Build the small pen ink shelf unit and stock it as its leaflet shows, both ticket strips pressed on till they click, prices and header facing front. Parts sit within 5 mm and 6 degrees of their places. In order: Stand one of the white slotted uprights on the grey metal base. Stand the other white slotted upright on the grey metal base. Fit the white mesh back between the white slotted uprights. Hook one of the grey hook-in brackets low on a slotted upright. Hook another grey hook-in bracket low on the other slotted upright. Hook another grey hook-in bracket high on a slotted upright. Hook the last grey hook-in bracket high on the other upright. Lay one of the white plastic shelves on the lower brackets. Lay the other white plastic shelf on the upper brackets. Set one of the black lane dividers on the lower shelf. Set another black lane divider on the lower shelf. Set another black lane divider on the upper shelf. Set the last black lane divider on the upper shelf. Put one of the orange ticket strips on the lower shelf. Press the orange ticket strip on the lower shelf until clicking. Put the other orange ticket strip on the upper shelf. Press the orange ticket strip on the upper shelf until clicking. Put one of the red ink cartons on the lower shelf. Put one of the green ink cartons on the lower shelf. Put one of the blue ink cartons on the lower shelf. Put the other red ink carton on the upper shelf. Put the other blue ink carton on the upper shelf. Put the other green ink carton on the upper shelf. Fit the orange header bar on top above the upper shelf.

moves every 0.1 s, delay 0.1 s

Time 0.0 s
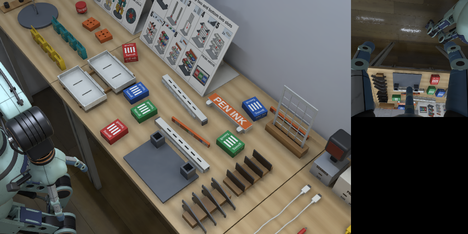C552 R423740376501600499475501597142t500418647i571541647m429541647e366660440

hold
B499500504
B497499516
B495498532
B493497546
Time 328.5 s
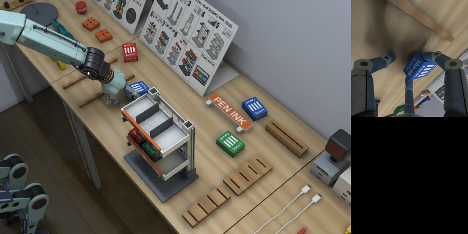C552 R452795505535590527573456552063t500462646i535520647m465519646e358692480

R501499500506500491500
R500500500503500495500
hold
hold
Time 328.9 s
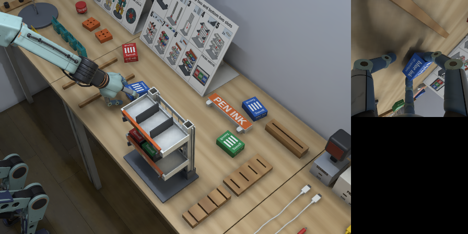C552 R453795505545583533568445549063t500462646i535520647m465519646e356690479

Rt500503500i494497499m506498499
Rt500514497i480489494m520489494
Rt500526490i466481484m534481484
Rt500530486i458479476m542479476
Rt500518491i461484479m539485479
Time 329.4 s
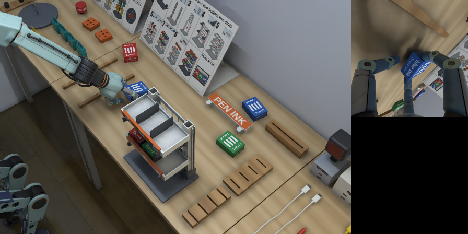C552 R453795505545583533568445549048t500475643i534512645m467512645e356690479

Rt500482509i498505503m501505503
Rt500476511i497507503m502507503
Rt500472511i496509503m503509503
Rt500491503i494506501m505506501
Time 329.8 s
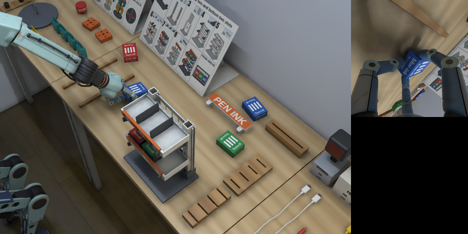C552 R453795505545583533568445549049t500474644i535510647m466510646e356690479

Rt500501500i492506500m508506500
Ri490505499m510506500
Ri488505498m511506499
Ri487503498m512503498
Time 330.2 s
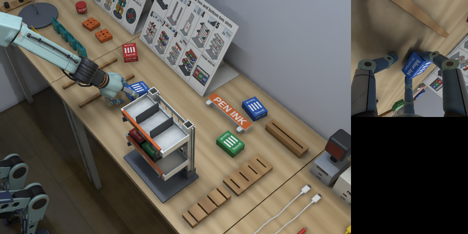C552 R453795505545583533568445549058t500466647i534517648m466517648e356690479

Ri486500497m514501497
R500496500i486498496m515498496
R500490500i485497496m516497496
R500484500i484496495m517496495
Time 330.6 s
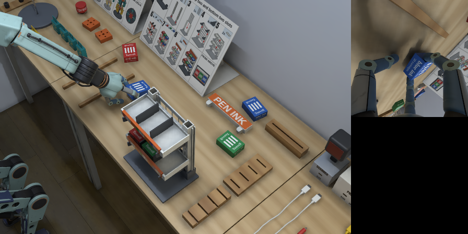C552 R453795505545583533568445549059t500467647i533521648m466522649e356690479

R500480500i483495495m518495495
R500480500i482495495m518495495
R500483500i481495495m519495494
R500490500i480495494m520495494
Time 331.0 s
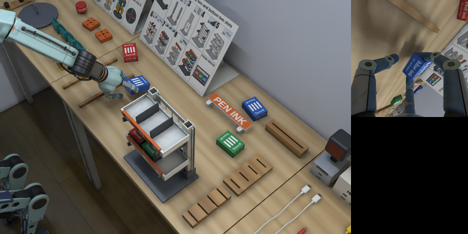C552 R453787505545583533567445549058t500467647i534519647m466520648e352687478

Ri479495494m521495494
R500499500i478495494m521495494
Ri477495493m522495493
Ri476495493m523495493
